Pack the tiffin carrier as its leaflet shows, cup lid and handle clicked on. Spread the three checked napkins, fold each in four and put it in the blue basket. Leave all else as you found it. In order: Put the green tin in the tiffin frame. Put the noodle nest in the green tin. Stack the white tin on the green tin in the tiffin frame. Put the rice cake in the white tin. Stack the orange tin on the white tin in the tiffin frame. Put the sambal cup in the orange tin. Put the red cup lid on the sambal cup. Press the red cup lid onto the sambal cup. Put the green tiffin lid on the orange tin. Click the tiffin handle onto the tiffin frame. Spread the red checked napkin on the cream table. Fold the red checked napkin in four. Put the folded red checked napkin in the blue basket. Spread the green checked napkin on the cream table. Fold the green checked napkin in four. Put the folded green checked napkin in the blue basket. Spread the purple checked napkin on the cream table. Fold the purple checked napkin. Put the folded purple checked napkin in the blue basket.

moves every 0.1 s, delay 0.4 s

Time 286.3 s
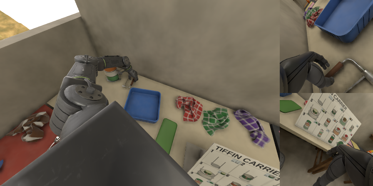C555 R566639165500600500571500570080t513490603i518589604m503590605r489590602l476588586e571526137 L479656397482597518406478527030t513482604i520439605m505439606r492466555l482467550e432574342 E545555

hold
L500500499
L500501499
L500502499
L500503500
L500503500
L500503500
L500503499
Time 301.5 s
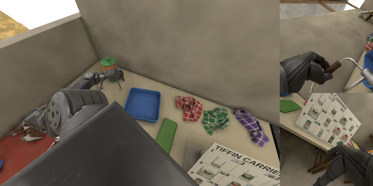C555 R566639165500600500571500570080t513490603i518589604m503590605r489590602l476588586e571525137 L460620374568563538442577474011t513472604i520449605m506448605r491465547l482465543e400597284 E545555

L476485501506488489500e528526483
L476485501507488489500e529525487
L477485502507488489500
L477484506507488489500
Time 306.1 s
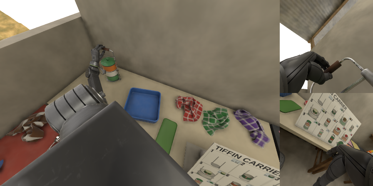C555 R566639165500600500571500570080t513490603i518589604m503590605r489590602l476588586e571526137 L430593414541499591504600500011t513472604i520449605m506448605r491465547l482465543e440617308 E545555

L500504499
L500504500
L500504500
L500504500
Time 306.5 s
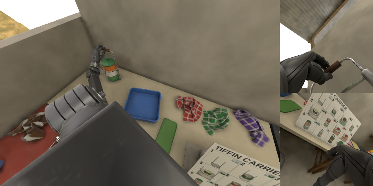C555 R566639165500600500571500570080t513490603i518589604m503590605r489590602l476588586e571526137 L430594414541499591504600500011t513472604i520449605m506448605r491465547l482465543e441617309 E545555

L500504500
L500504499
L500503499
L500504499500501500500
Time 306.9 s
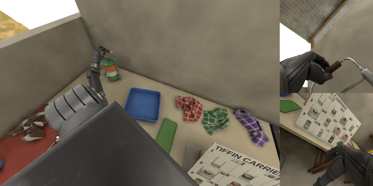C555 R566639165500600500571500570080t513490603i518589604m503590605r489590602l476588586e571526137 L430596414541499591504600500011t513472604i520449605m506448605r491465547l482465543e441617309 E545555

L500504500
L499504500
L499504500
L500504500t506460474r500499500
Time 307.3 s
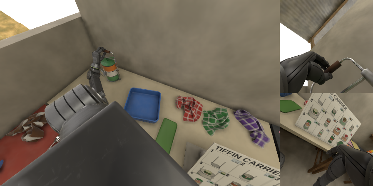C555 R566639165500600500571500570080t513490603i518589604m503590605r489590602l476588586e571526137 L430597414541499591504600500011t513472604i520449605m506448605r491465547l482465543e441617309 E545555

L500506500
L500507500
L500508500t506461476i496524488m498523488
L499500501
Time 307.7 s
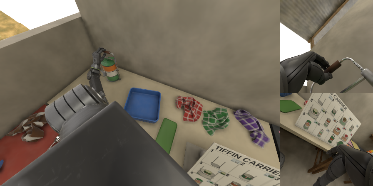C555 R566640165500600500571500570080t513490603i518589604m503590605r489590602l476588586e571526137 L430598414542498591504600500011t513471604i520448605m506448605r491465547l482465543e441616310 E545555

L499499501
hold
hold
hold
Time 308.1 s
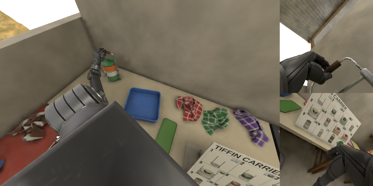C555 R566640165500600500571500570080t513490603i518589604m503590605r489590602l476588586e571526137 L430599414542498591504600501011t512470604i520447606m505446606r491464547l482465543e441616311 E545555

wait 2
L499501500
L499502500
L499503500
hold
L499504500
L499505500
hold
L499506500
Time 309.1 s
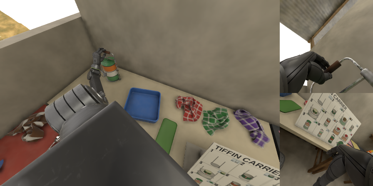C555 R566640165500600500571500570080t513490603i518589604m503590605r489590602l476588586e571526137 L430599414542498591504600500011t512471604i520448605m505447605r491464547l482465543e441616310 E545555

hold
L499507500
Lt506463476i496526487m499524486
L499508501
L499508501
L499509500
L499509500t506464478m499526485
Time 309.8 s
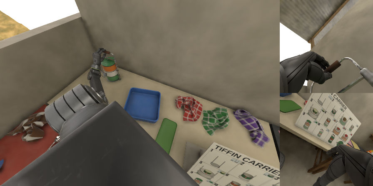C555 R566640165500600500571500570080t513490603i518589604m503590605r489590602l476588586e571526137 L430599414542498591504600501011t512470604i520447606m505446606r491464547l482465543e441616311 E545555

Lt507462474i496525488m499524486
L499509501
hold
L499508500
hold
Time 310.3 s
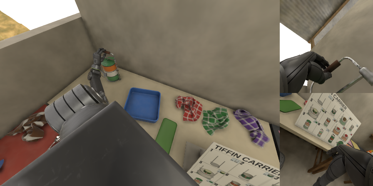C555 R566640165500600500571500570080t513490603i518589604m503590605r489590602l476588586e571526138 L430599414542497591504600501011t512469604i520446606m505445606r491464547l482465543e441616311 E545555

L499507499499500500500
hold
L499506499
L499504499
L499503499
L499502499
L499500499
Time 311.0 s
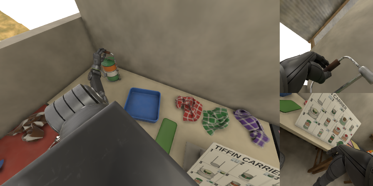C555 R566640165500600500571500570080t513490603i518589604m503590605r489590602l476588586e571526137 L430600415542497591505600501010t513467603i521444606m506443606r491464547l482465543e441616311 E545555

L499499499
L499498499
L499498499i495525489m498524487
L499497499
L499497499
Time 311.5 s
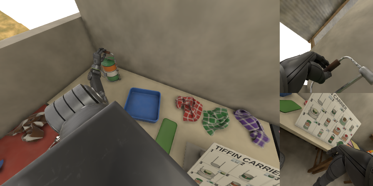C555 R566639165500600500571500570080t513490603i518589604m503590605r489590602l476588586e571525137 L430599414542498591504600500010t513468603i521445606m506444606r491464547l482465543e442616310 E545555

L499496499i495524490m498523489
L500496499
Li495522491m498521490
L500497499
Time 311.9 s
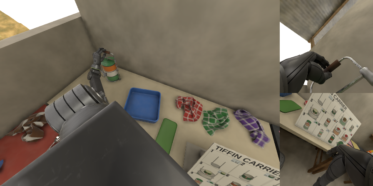C555 R566639165500600500571500570080t513490603i518589604m503590605r489590602l476588586e571525137 L430599414542498591504600500011t513469603i521447605m506446605r491464547l482465543e442616310 E545555

hold
hold
Lt506458472i493519491m497518490
hold
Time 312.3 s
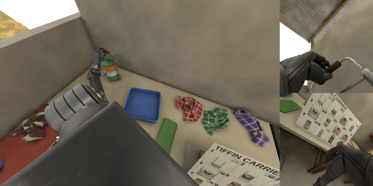C555 R566639165500600500571500570080t513490603i518589604m503590605r489590602l476588586e571525137 L430598414542498591504600500011t513471604i523449605m506448605r491464547l482465543e442616309 E545555

hold
L501500499
L501501499t503466482i495515494m495515493
Lt501487496i498505498m498505498
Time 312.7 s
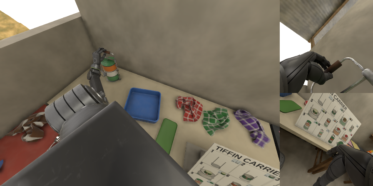C555 R566639164500600500571500570080t513490603i518589604m503590605r489590602l476588586e572525137 L430598414542498591505600500011t514472604i523449605m509448605r491464547l482465543e442617309 E545555

Lt500501500i501500500m501500500
Lt501501500i501499500m502499500
Lt501502500i501499500m501499500
Lt500502499i500498499m501498499
Lt500506499i500495499m501495499r500501501l500500501
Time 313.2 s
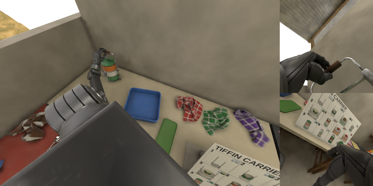C555 R566639165500600500571500570080t513490603i518589604m503590605r489590602l476588586e571526137 L430599414542498591504600500013t513473604i522448606m508447605r491464547l482465543e442616310 E545555

Lt499510500i500489499m500489499r500500503l501502502
Lt499509500i498490500m497491500r500501503l500502504
Lt499506501i498495501m496495501r500501506l500501503
Li498499501l500500502
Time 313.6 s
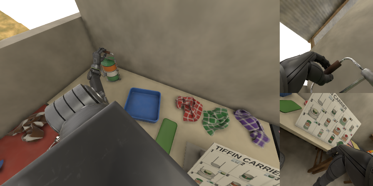C555 R566639165500600500571500570080t513490603i518589604m503590605r489590602l476588586e571526137 L430599414542498591504600500019t514476604i523445605m510444605r491464547l482465543e442616310 E545555

Lm498501500r500501504l500500501
Lr500500502l500500501
Ll500500501
Lr500500501l501500501
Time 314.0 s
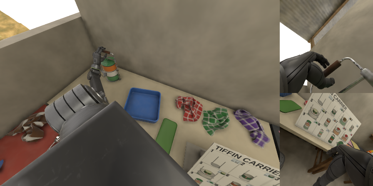C555 R566639165500600500571500570080t513490603i518589604m503590605r489590602l476588586e571526137 L430599414542498591504600500037t513485605i521436606m506436605r492466553l482467547e442616310 E545555

Ll501500501
Ll500500501
Ll500500501
Ll500500501
L499500497
L497499493l500500501
L494499487
L492498482
L490499478
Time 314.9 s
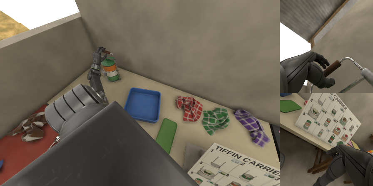C555 R566639165500600500571500570080t513490603i518589604m503590605r489590602l476588586e571526137 L430599414542498591504600500037t512485605i520436606m505436605r492466556l482467549e442616310 E545555

L489498476
L488498475e493507477
L489498475e493506477
L489498475
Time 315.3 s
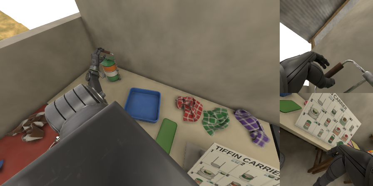C555 R566639165500600500571500570080t513490603i518589604m503590605r489590602l476588586e571526137 L428598409542499591504600500037t512485605i520436606m505436605r492466556l482467550e441619305 E545555

L489499475
L489498475
L489498475
L489498477
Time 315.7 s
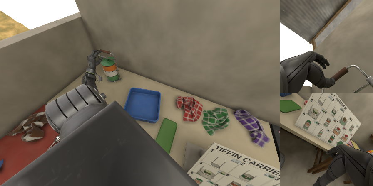C555 R566639165500600500571500570080t513490603i518589604m503590605r489590602l476588586e571526137 L424598400542499591504600500037t512485605i520436606m505436605r492466556l482467550e439621298 E545555

L491499481
L494499487
hold
hold
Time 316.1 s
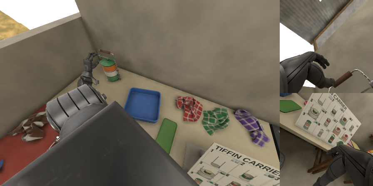C555 R566639165500600500571500570080t513490603i518589604m503590605r489590602l476588586e571526137 L420597392542499591504600500037t512485605i520436606m505436605r492466556l482467550e438622291 E545555

hold
hold
R500498500 L500499500
R500493500e500493500 L500494500e498493499
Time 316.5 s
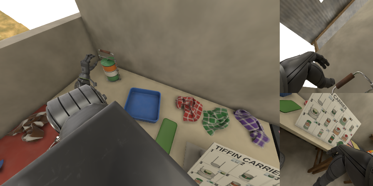C555 R566639165500600500571500570080t513490603i518589604m503590605r489590602l476588586e571526137 L419597389542498591504600500037t512485605i520436606m505436605r492466556l482467550e438623288 E545555

R500485500e500486500 L500486500e498485499
R500477500e500477500 L500477500e498477499
R500470500e498470501 L500470500e499474499
R500469500e498468501 L500468500e499473500
R500470500e499470501 L500470501e500473500
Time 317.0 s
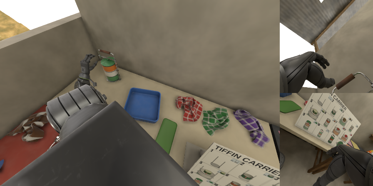C555 R566639165500600500571500570080t513490603i518589604m503590605r489590602l476588586e571525137 L419597389542498591504600500037t512485605i520436606m505436605r492466556l482467550e437623288 E545555

R500471500e499471500 L500471501e500473500
R500473500e500473500 L500473500e500473500
R500474500e500474500 L500473500e500473500
R500474500e500474500 L500474500e500473500
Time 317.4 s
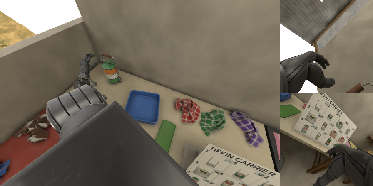C555 R566638165500600500571500570080t513490603i518589604m503590605r489590602l476588586e571524137 L419596389542498591504600500037t512485605i520436606m505436605r492466556l482467550e437623288 E545555

R500474500e500474500 L500474500e500473500
R500474500e500474500 L500474500e500473500
R500475501e501475500 L500475500e500473500
R500478501e503479499 L500478500e501473500
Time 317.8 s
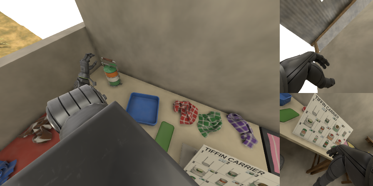C555 R566638165500600500571500570080t513490603i518589604m503590605r489590602l476588586e571524137 L419595389542498591504600500037t512485605i520436606m505436605r492466556l482467550e437622288 E545555

R500484500e503485499 L500485500e501479501
R500492500
hold
hold
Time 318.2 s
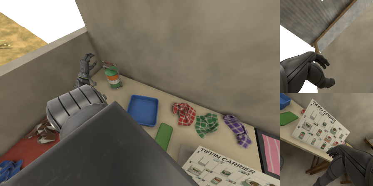C555 R566639165500600500571500570080t513490603i518589604m503590605r489590602l476588586e571525137 L419596389542498591504600500037t512485605i520436606m505436605r492466556l482467550e437624288 E545555

hold
L502499501
L510498504499503501500
L525496509498508502500
L546493514497515503500
L569490518495523505500e504497516
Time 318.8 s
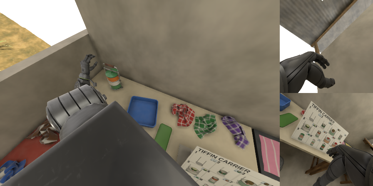C555 R566640165500600500571500570080t513490603i518589604m503590605r489590602l476588586e571526137 L419597389542498591504600500037t512485605i520436606m505436605r492466556l482467550e437623288 E545555

L592488518493530508500e505496521
L612487514490536511500e506495525
L628488504488540515500e506494528
L639490491486542519500e506492530
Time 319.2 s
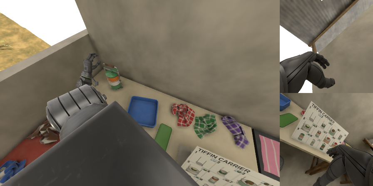C555 R566639165500600500571500570080t513490603i518589604m503590605r489590602l476588586e572526137 L429596392551501586502600497037t512485605i520436606m505436605r492466556l482467550e438622291 E545555

L644495475485543524500e506490532
L643502459485542529500e507488534
L635510443485539534500e507486535
L621519431487534538500e507484534
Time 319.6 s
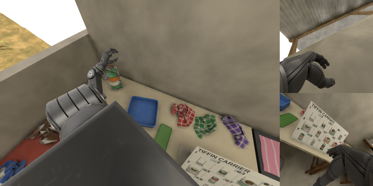C555 R566640165500600500571500570080t513490603i518589604m503590605r489590602l476588586e571526137 L467593395580518558486598488037t512485605i520436606m505436605r492466556l482467550e440620299 E545555

L603528422489528541500
L584536417492522542500
L564542416496516541500e504482529
L545546420499511538500e502481527
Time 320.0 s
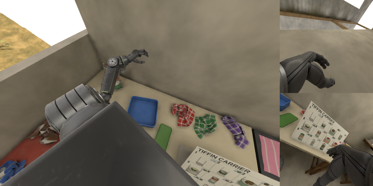C555 R566639165500600500571500570080t513490603i518589604m503590605r489590602l476588586e571526137 L514595380584552512449585487037t512485605i520436606m505436605r492466556l482467550e443616310 E545555

L527548426502507535500e500481525
L512547433504503531500e499482522
L501545441506501526500e498483519
L494540449506499521500e497484516
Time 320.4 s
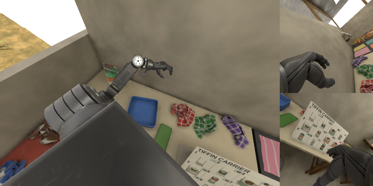C555 R566640165500600500571500570080t513490603i518589604m503590605r489590602l476588586e571526137 L541608352551585488414551498037t512485605i520436606m505436605r492466556l482467550e444611320 E545555

L489535458506498517500e497485514
L486529466506498513500e497487511
L486523473505498510500e497490509
L488517480503498507500e497492507
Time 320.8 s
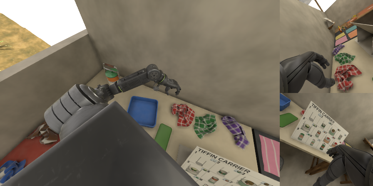C555 R566639165500600500571500570080t513490603i518589604m503590605r489590602l476588586e571526137 L545624330518598492402518504037t512485605i520436606m505436605r492466556l482467550e444605327 E545555

L491511487502499504500e498495505
L494506493501499502500e499497503
hold
hold
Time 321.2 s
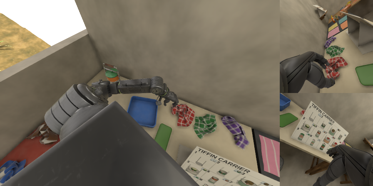C555 R566640165500600500571500570080t513490603i518589604m503590605r489590602l476588586e571526137 L541634319503600499400503502037t512485605i520436606m505436605r492466556l482467550e443601330 E545555

hold
L499500500
hold
hold
